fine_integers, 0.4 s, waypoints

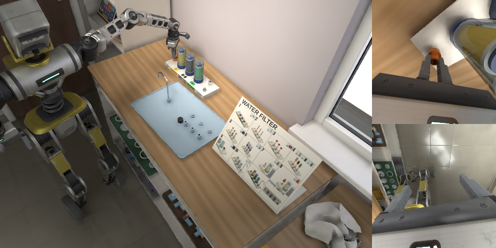R 288 -283 298, 0 0 -100, 0 -100 0, 110. L 51 774 73, 0 0 -100, 50 -87 0, 16. Base. Camera 1129 -305 1111, -45 50 -74, 74 67 0
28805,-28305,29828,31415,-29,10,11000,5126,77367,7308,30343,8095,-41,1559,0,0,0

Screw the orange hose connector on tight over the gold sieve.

28782,-28323,29821,31418,-29,10,11000,5048,77472,7307,31392,1131,-33,795,3,-4,-2
